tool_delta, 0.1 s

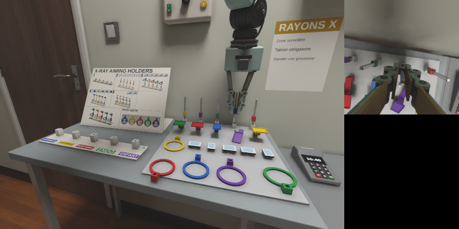R 265 184 641, 4 99 14, 96 0 -27, 12. Camera 284, 0 31 95, 100 1 0

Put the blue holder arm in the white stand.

R483480473500500500488
